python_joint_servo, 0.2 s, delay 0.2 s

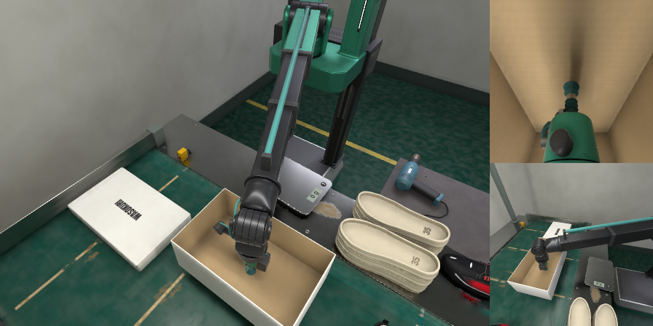R joints -22 85 222 222 0 -85 99, 901 352 829, 0 0 -100, -97 -23 0, 0. Torso joints 600. Camera 1179 543 1547, -56 -42 -71, -60 80 0
arm.servo_j([-0.392, 1.487, 0.222, 0.222, 0.001, -1.490, 1.729])
arm.gripper.move(0.000)
torso.move(0.600)

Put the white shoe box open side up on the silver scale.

arm.servo_j([-0.359, 1.510, 0.175, 0.175, 0.001, -1.512, 1.608])
